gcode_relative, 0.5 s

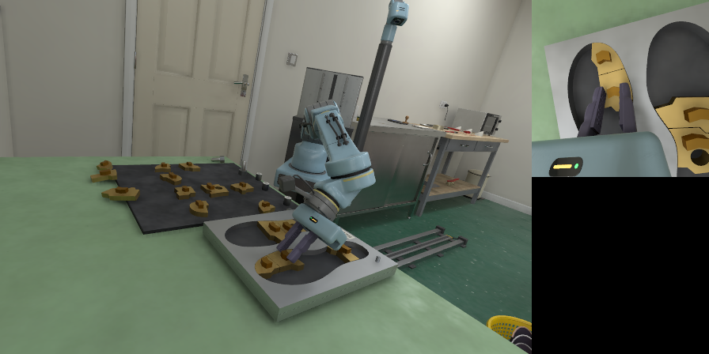R 855 98 44, 52 -40 -75, -61 -80 0, 21. Camera 1356 172 336, -92 -25 -31, -31 94 17

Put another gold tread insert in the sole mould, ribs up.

G91 G1 X-1.4 Y-1.4 Z8.1 A0.0 B0.0 C0.0 S24.7
